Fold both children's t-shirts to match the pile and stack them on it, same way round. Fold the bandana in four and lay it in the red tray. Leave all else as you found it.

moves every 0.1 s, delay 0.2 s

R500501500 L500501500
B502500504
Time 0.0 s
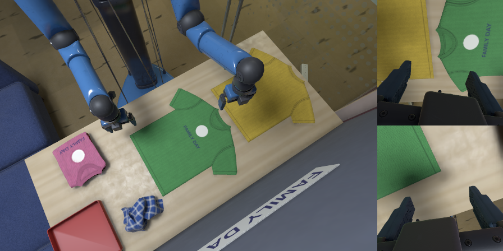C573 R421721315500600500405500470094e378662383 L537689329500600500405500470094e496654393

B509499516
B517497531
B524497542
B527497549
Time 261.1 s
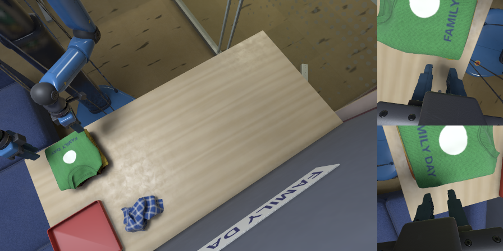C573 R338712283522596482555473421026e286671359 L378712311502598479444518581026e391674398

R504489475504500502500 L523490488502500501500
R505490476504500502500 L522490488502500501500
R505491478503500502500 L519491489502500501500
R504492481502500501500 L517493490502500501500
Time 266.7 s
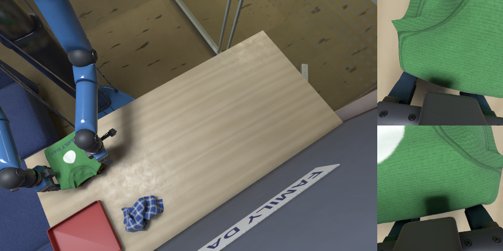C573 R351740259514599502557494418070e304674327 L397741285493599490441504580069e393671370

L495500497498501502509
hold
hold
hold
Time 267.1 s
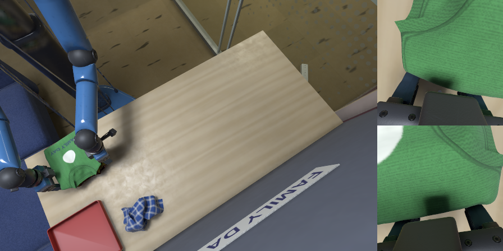C573 R351741259513599502557494418070e304674328 L398741285493599489440504580061e393671370

L495500497499500502500
hold
hold
hold
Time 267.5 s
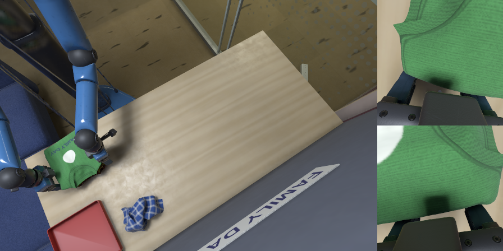C573 R351740259514599502558494419070e304674327 L397741285492599490442504581070e393671370

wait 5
R501501501 L499500498
R497501499 L502499501
R493501496 L505499503
R490500494501500499500 L508500506499499501500
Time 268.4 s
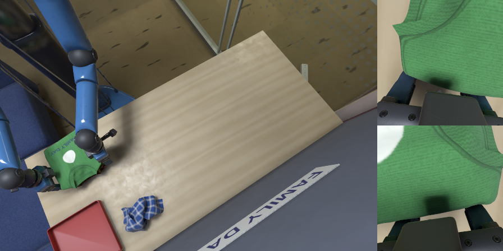C573 R351740259514599503558494419070e304674327 L397741285492599489442504581070e393671370

R490499494 L509499506499500501500
R490498494 L509498506
R492497495500499499500 L508497505
R494495496500499499497 L507495505500500500497
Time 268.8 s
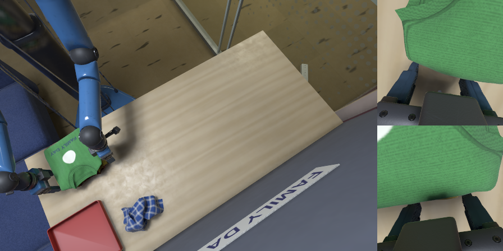C573 R347740257515599504558494419070e304674327 L401740287490599488441504581070e393672373

R497490496499501500500 L506489503499501499500
R499482496497502500495 L506483500498501498494
R501473494496501500500 L507475498498501497500
R502467493497501500497 L508469496499501496497
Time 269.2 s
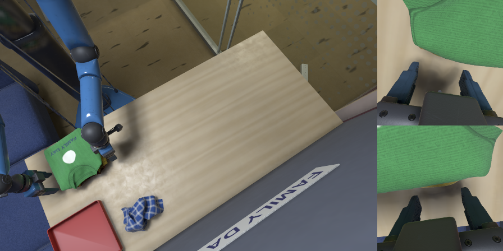C573 R345736255516599502558492419065e303674326 L404736289491599486442506581066e394672375

R504464491497502500500 L508467493499501496500
R505465490497501500497 L508467491498501497497
R507471489496501500500 L508471490498501496500
R509477488495502500496 L508477488498501495497
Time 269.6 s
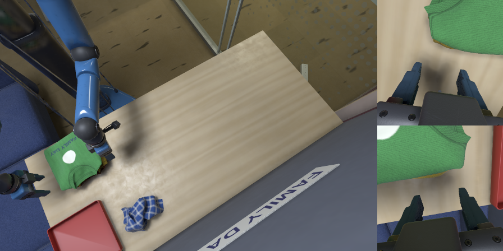C573 R346721251516599497556488418059e303674326 L407722287496599484444511582058e394672375

R512481487495502499500 L508481484497501495500
R515483486494501498500 L509483480496500495497
R520486485494501499500 L510485477496500494500
R523488485494501499495 L511487474497501495497
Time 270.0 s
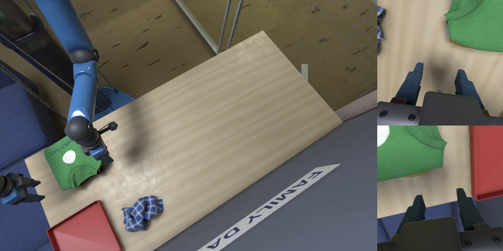C573 R350711246517598489554481418055e306673322 L411711281503598480446518582052e395671370

R524489484494501499500 L512489473497501495500
R524491484495502499500 L512490473497500495500
R525493485495501498500 L510491474497500496500
R523495486495501499496 L509493475497500496497
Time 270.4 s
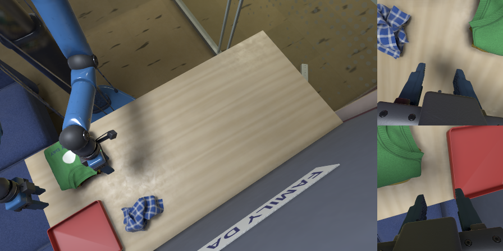C573 R360705239518596480552473419050e310672318 L416706269510596475448527581049e396668362

R520496488496501499500 L508495477497500496500
R517497490497500499500 L507496481498501497500
R510499494 L504498490
L502500497
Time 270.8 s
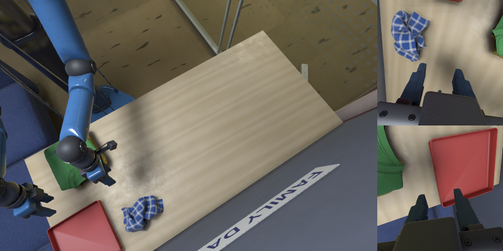C573 R370703233519594473551467420046e315669313 L420702258516594471450533580046e397665353

L500500500499500500500
hold
hold
hold
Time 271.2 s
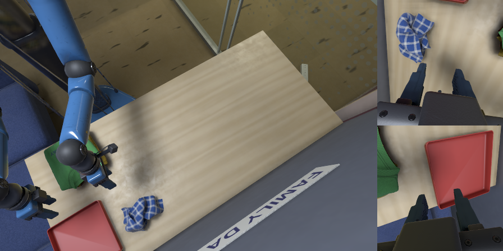C573 R372702232519594473551467421046e316669311 L420702256516594470451534580046e398663351

hold
B502503500
B508513501
B515527502
B522539502
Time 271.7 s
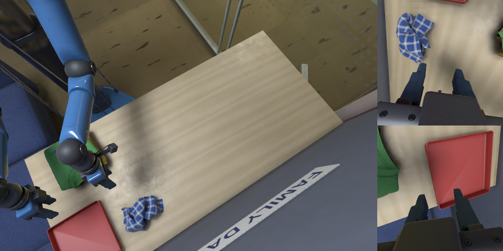C573 R372702232520594473551467421046e317669311 L421702256516594470451534580046e398664351

L508504501 B526546503
B527548503
B525545503
B520536502
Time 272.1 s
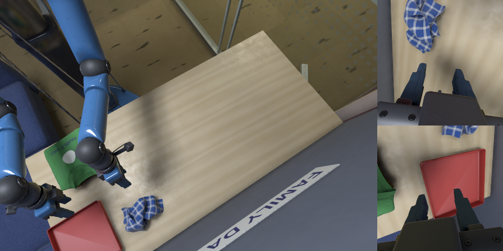C573 R390702233520594473551466421046e335669312 L438702258517594470450534580046e416664352

B513523501
B505509500
hold
hold
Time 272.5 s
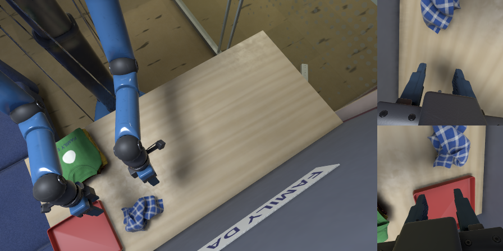C573 R412702234519594473552467421046e354669313 L461703259516594470449534580046e435664354

hold
hold
hold
hold
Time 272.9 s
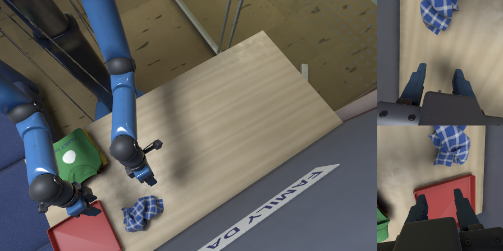C573 R409702234520594473552466421046e354669313 L458702259517594470450534580046e435664354

hold
hold
hold
R500502501500503499500
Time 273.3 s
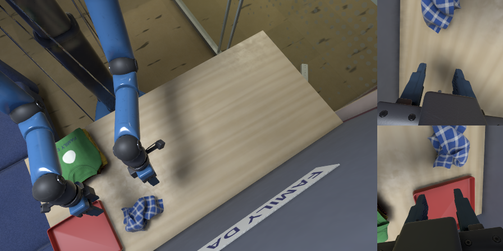C573 R411702234520594473552467421046e354669313 L460702259516594470450534580046e435664354

R502503501500505498500
R503504502501506498500
R503504502501507497500
R503505502501509497500
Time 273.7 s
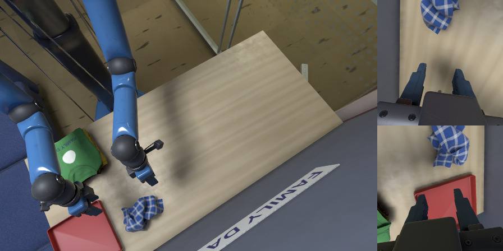C573 R410703234520594473549466420046e354669313 L459702259517594470450534580046e435664354

R502505502501509496500
R502506502500510496500
R503506501500511496500
R504506502501511496500
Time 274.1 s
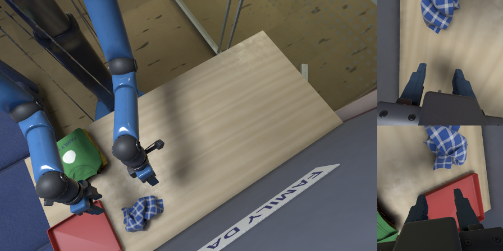C573 R412704235521594472538466414046e354669314 L459702259517594470450534580046e435664354

R504507502501511496500
R503508502501511496500
R503509502501512495500
R503509502501513495500
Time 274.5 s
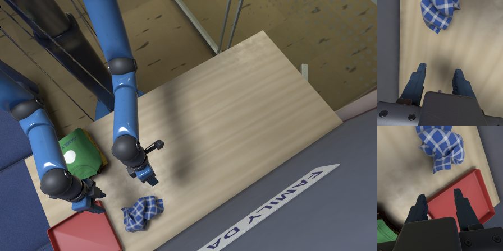C573 R414707236522592469519464408046e353670316 L459702259517594470450534580046e435664354

R503509502501513495500
R503509501501513495500
R503510501501514495500
R503510502501514495500
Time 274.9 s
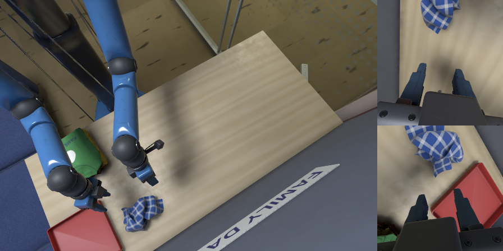C573 R415711236522591466498465406046e352671318 L459702259517594470450534580046e435664354

R503510502501514494500
R503511501501514494500
R502511500502514495500
R502511500502514495500
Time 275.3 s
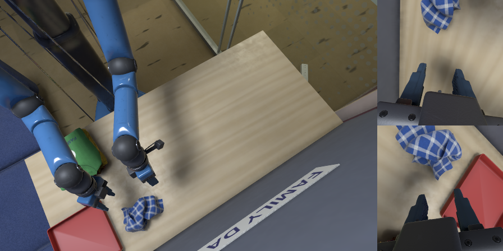C573 R416714237522590463478467408046e352671320 L459702259517594470450534580046e435664354

R503511500501514494500
R502511501501514494500
R501511501501514495500
R501511500501514495500
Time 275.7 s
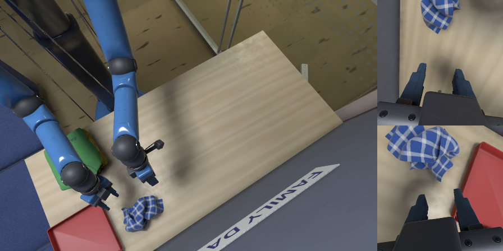C573 R417719237521589460456473415046e352671320 L459702259517594470450534580046e435664354

R501511499501514495500
R501512499500512494500
R501512499500511494500
R501512499500510494500
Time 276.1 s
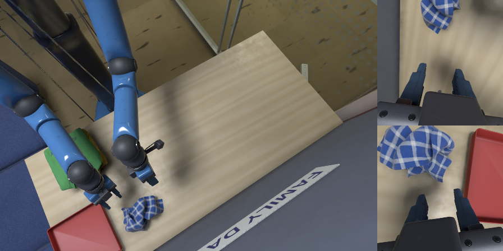C573 R418724237519588457434479428046e353671321 L459702259517594470450534580046e435664354

R502511498500510494500
R502512498500510495500
R502512498499509495500
R502511498499508495500
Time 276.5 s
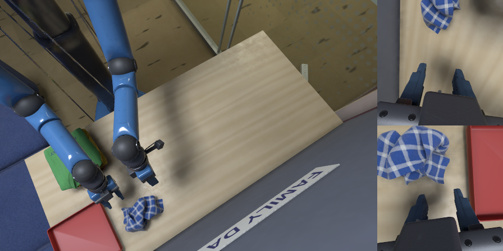C573 R419729236520586454421486440046e352671321 L459702259517594470450534580046e435664354

R501510498500508495500
R501510497500508496500
R502510497500508496500
R502509498500507496500
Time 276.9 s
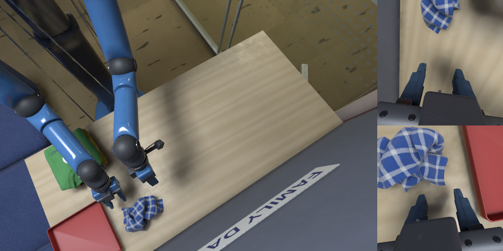C573 R420734235520585451413492451046e353671321 L459702259517594470450534580046e435664354

R501509498500506496500
R501508499500505497500
R501506499500505498500
R501504499
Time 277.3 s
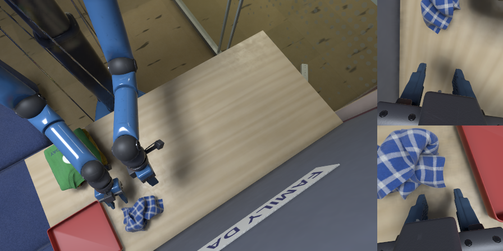C573 R420738234519583448408497461046e354671320 L459702259517594470450534580046e435664354

hold
R500501500500500499500
hold
hold
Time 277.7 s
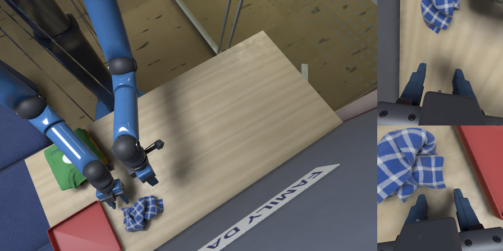C573 R421740233518583447406499465046e355670319 L459702259517594470450534580046e435664354

R500503500501500501497
R500506500502500501500
R500507499503500501500
R501508499504500502500
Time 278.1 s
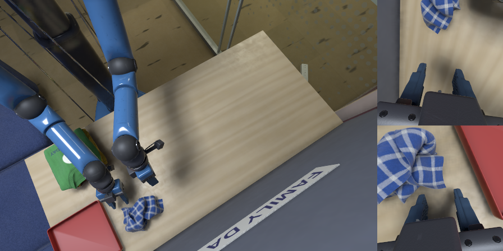C573 R421740233519583448406499465046e356670319 L459702259517594470450534580046e435664354

R501509498505500502500
R502508497506500502500
R502506497505500502500
R502504496504499502500
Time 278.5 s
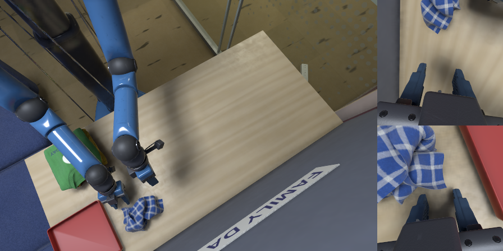C573 R421744233517587453406499465043e358669315 L459702259517594470450534580046e435664354

R501503495
R502502495501500500500
R502502494
R502502494
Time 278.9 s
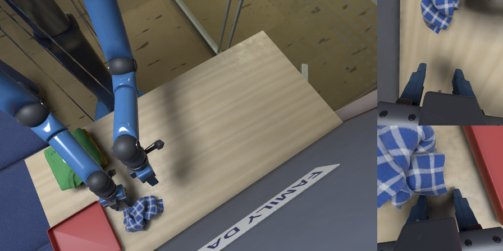C573 R422745231515590458407499464043e362666311 L459702259517594470450534580046e435664354

R502501494
R502501495
R501501497
hold
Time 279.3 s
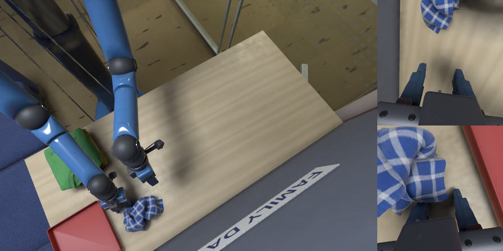C573 R423746228515590459407499464043e364664308 L459702259517594470450534580046e435664354

hold
R500500500500500500489
hold
hold
hold
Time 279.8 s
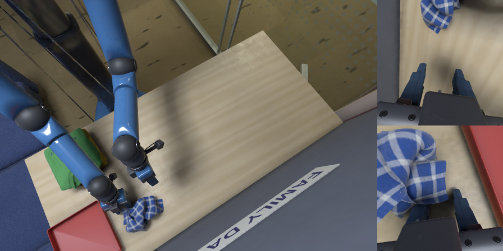C573 R423746227515590459407499464043e365664307 L459702259517594470450534580046e435664354

hold
hold
R500501501500500500490
R500501501500500500490
hold
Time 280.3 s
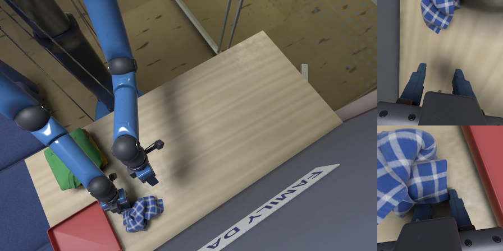C573 R423746227515590459407499464032e365664307 L459702259517594470450534580046e435664354

hold
R500500500500500500490
R500500500500500500490
R499501500500500500504
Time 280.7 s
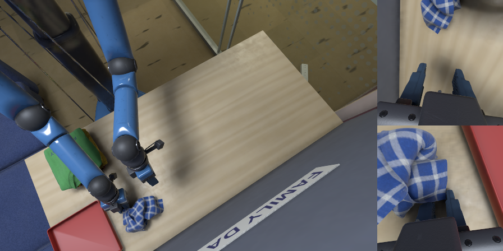C573 R423746227515590459407499464015e365664307 L459702259517594470450534580046e435664354

hold
hold
hold
R500500500500500500492
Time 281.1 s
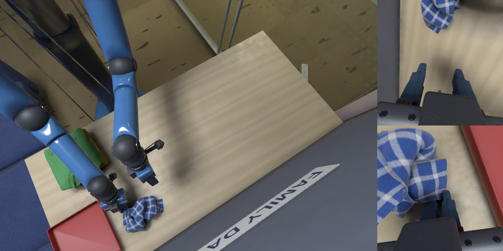C573 R423746227515590459407499464014e364664307 L459702259517594470450534580046e435664354

R500500500500500500492
R500501500500500500492
hold
hold
R500500500500500500495
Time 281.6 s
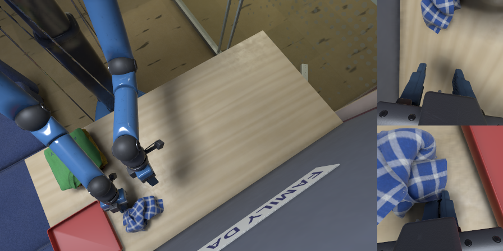C573 R423746227515590459407499464006e365664307 L459702259517594470450534580046e435664354

hold
hold
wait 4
R500497501499499500500 L505500507499501500500
R500493501498498500500 L510499514498502501500
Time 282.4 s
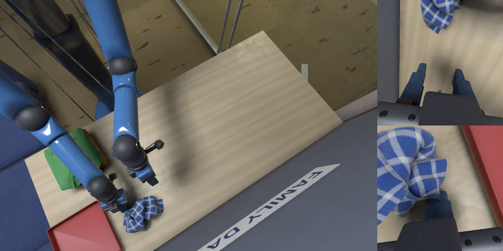C573 R423746227515590459407499464002e365664307 L459702259517594470450534580046e435664354

R500492501498497500500 L512498519498503501500
R501491501498497500500 L514498520498503501500
R501489500498497500500 L515498522498503501500
R500489500498497500500 L516498523497504501500
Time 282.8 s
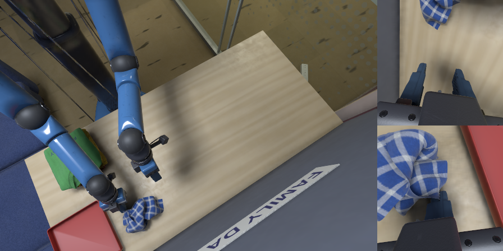C573 R423744228516589458408498462002e363665309 L463701264515594468452535580046e436666359

R500488501498496500500 L517498524497505501500
R501486501498496500500 L518498526497505501503
R501486501498496500500 L518498527497504502500
R502485502497496500500 L517499527497504502500
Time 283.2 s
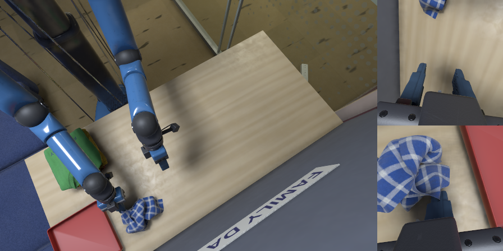C573 R423738228518588456410497457002e361667311 L470700274511592463456538582046e437669368

R502483502497495500500 L517499526496505501500
R501483502497495500500 L517499526496505501500
R501482501496494500500 L515499525496505502500
R502480502495491502500 L513499524496506502500
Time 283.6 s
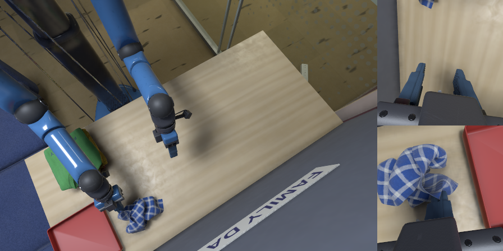C573 R424731228521586454413495451002e358668314 L478699286506590457461541582049e437672377

R502479503495489504500 L512500522496506502500
R503477503494488504500 L511501521496505502500
R504476504493487505500 L509501520497506502500
R504475506492486505500 L508501519497507503503
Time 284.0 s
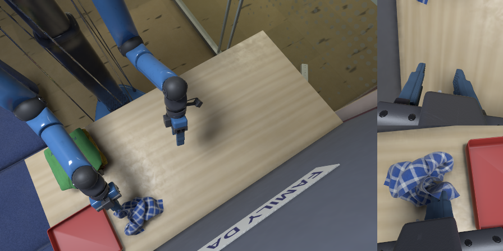C573 R425722229525583451420489441002e356670317 L484698297499587452467546583049e437673384

R504473506492486505500 L508501518497507504500
R505472506493486505500 L508501518497507504500
R505471507493485506500 L507501516497507503500
R505471508492485506500 L506502515497507503500
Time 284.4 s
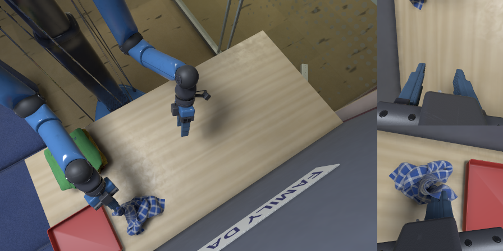C573 R426710232530580447435476428002e354671320 L488698305490585448473548583052e437674387

R506471509492485505500 L505503515497506504500
R506470509493485505500 L505502514497506504500
R506470510493485506500 L504502512497506503503
R507470510492485506500 L503502510497506502500
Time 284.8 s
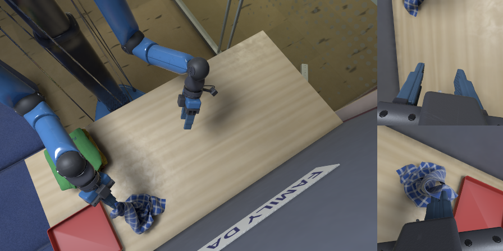C573 R429697235535576446455463419002e353671322 L491699312480581445479551583052e439673388

R507471510492485505500 L501503509498506503500
R506472510492485505500 L501503508498505503500
R506474511492485506500 L500503507498504502500
R507475511492486506500 L500503506499504502500
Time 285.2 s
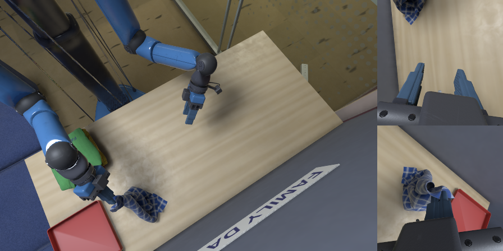C573 R432683240541573446478450416002e354671322 L492700317471577444484554583053e441673388

R506476510492487504500 L500503505499504502500
R506477511492489503500 L500502504499503502500
R506479511493491502500 L499502502499502501500
R506479511493492501500
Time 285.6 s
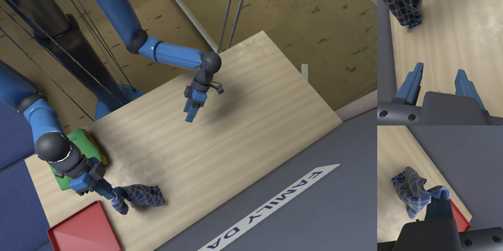C573 R434671244547570446501439421002e355671322 L492701320465575444488556582055e443673388

R506480512492492501500
R506481513492492501500
R505482513492493501500
R505482513493493501500
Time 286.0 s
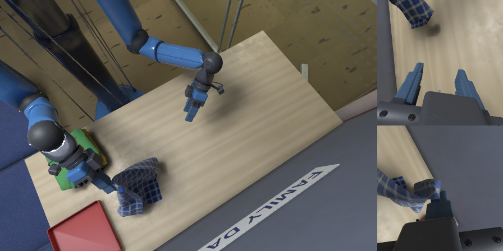C573 R437662249552565445512430429002e356671322 L492701320463574444489556582055e443673388

R506483513493493501500
R506484512493494501500
R505485513493494500500
R505486513494494500500
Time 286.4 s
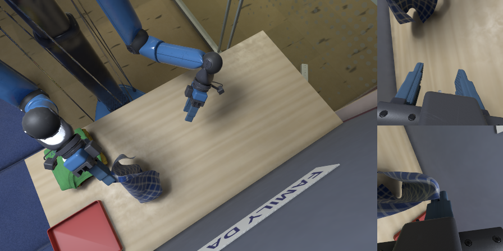C573 R440654255557560444521423439002e357671324 L492701320463574444489556582055e443673388

R505487513494494501500
R505487512494494501500
R505488512494494501500
R505489511494494500500
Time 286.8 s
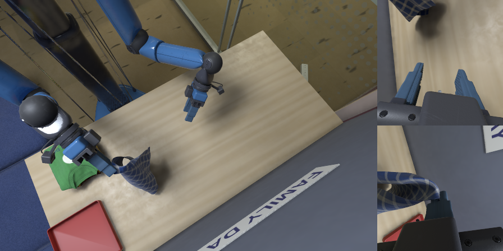C573 R442647261562555444527418449002e358671325 L492701320463574444489556582055e443673388

R504490511495495500500
R504491511495496501500
R504491510495496501500
R503492509496496500500
